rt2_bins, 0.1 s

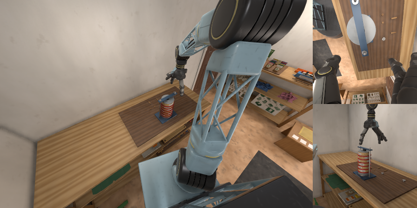R 619 -179 336, 0 0 -100, 100 8 0, 143, tips 0 -84 178, 30 124 157, 0 82 180, -30 125 157. Head -17 48. Camera 15 180 885, 64 -20 -74, -29 -96 0

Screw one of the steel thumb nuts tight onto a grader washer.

0 128 128 128 128 128 128 0 128 127 128 128 128 128 128 128 128 128 128 128 128 128
